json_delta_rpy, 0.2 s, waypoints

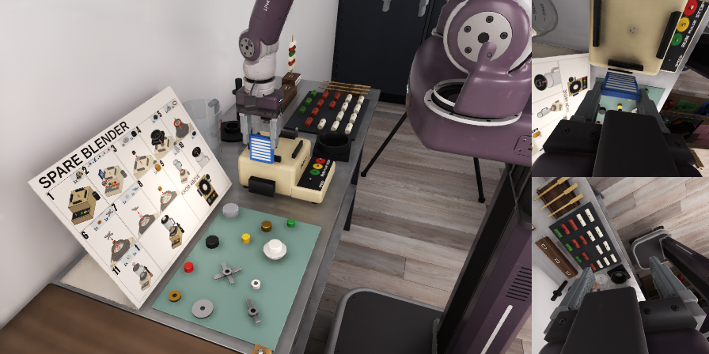R 208 -476 370, 0 -1 -100, -97 25 0, 94. L 450 52 172, 0 0 -100, -100 1 0, 59. Base. Camera 156 784 632, 29 -76 -58, -93 -35 -1

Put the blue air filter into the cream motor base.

{"right": {"position": {"x": -0.1, "y": 0.1, "z": 0.1}}, "left": {"position": {"x": -0.1, "y": 1.7, "z": -17.8}, "rotation": {"roll": 0.0, "pitch": 0.1, "yaw": 0.0}, "grip": 0.59}, "base": {"forward": 0.0, "left": 0.1, "turn_left": 0.0}}
